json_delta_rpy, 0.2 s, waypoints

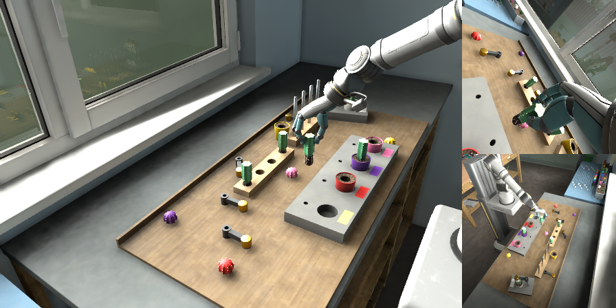R 476 -132 157, 1 0 -100, 92 40 0, 19, tips 13 24 104, 20 56 105, 5 56 105. Base. Camera 149 635 615, 51 -69 -52, -82 -57 -5

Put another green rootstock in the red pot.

{"arm": {"position": {"x": -94.0, "y": -16.2, "z": -10.6}, "rotation": {"roll": 0.1, "pitch": 0.4, "yaw": 6.4}, "grip": 0.07, "thumb": {"thumb_x": 0.6, "thumb_y": 9.8, "thumb_z": -2.6}, "index": {"index_x": -0.5, "index_y": -4.1, "index_z": -0.9}, "middle": {"middle_x": -0.1, "middle_y": -4.7, "middle_z": -1.4}}, "base": {"forward": 0.4, "left": 0.7, "turn_left": 0.0}}
